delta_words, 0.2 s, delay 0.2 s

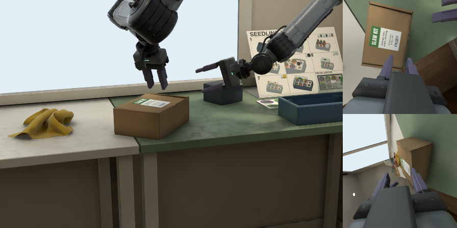R 100 363 1733, -93 30 21, 28 95 -13, 59. L -50 348 1624, 18 91 38, 90 0 -43, 38. Base. Camera 521, 0 27 96, 100 2 0

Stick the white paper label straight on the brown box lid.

R away 1 tipaway 0 L left 2 up 6 near 13 tipaway 0 open 23 B500500500
